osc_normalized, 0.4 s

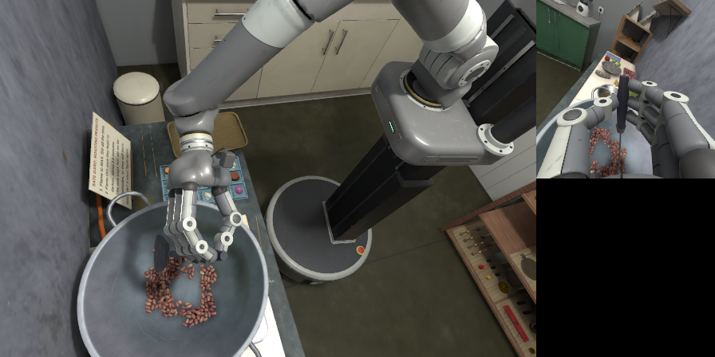R 612 361 431, -9 95 -28, 89 21 42, 9, tips 0 -22 175, 30 11 178, 0 11 178, -30 10 177. Base. Camera 615 505 950, -21 -47 -86, -98 11 18

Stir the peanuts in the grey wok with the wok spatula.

[-0.169, 0.052, -0.005, 0.115, 0.185, -0.046, 1.00, 0.000, 0.000, 0.000, 0.000, 0.000, 0.000, 0.000, 0.000, 0.000, 0.000, 0.000, 0.000, 0.000, 0.000, 0.000]
